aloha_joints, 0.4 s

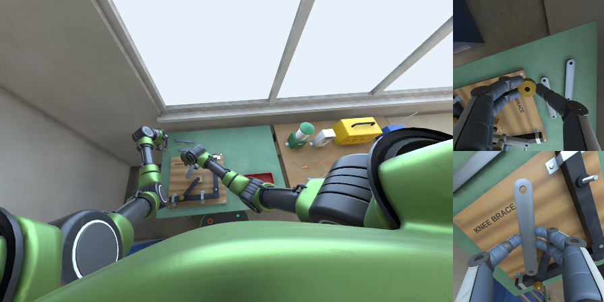R joints -40 13 70 16 -46 154, 466 137 927, 0 0 -100, -52 -86 0, 19, tips 0 -19 144, 12 17 146, -12 17 146. L joints 12 18 69 27 -59 132, 617 299 956, -4 2 -100, 89 -46 -5, 18, tips 0 18 144, 12 -16 145, -12 -18 145. Torso joints 843. Base. Camera 96 -10 1827, 43 -8 -90, -18 -98 0
[0.216, 0.318, 1.198, 0.473, -1.037, 2.300, 0.14, 0.000, 0.018, 0.144, 0.012, -0.016, 0.145, -0.012, -0.018, 0.145, -0.707, 0.227, 1.229, 0.287, -0.803, 2.688, 0.15, 0.000, -0.019, 0.144, 0.012, 0.017, 0.146, -0.012, 0.017, 0.146, 0.843, 0.000, 0.000, 0.000]

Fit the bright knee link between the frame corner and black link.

[0.220, 0.309, 1.214, 0.474, -1.043, 2.299, 0.03, 0.000, -0.005, 0.134, 0.012, 0.001, 0.138, -0.012, 0.000, 0.138, -0.713, 0.221, 1.244, 0.278, -0.808, 2.699, 0.03, 0.000, -0.001, 0.137, 0.012, 0.002, 0.140, -0.012, 0.002, 0.141, 0.843, -0.013, 0.014, -0.066]
